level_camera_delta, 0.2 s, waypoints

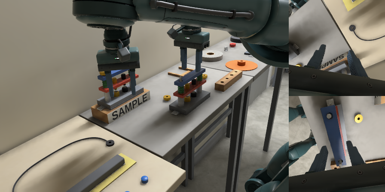R 141 313 826, 0 100 -1, -76 1 64, 44. L -85 305 644, 0 100 0, -100 0 -6, 51. Base. Camera 456, -3 45 89, 100 7 0

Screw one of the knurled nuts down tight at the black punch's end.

R513476528500481500500 L501500500 B500500500
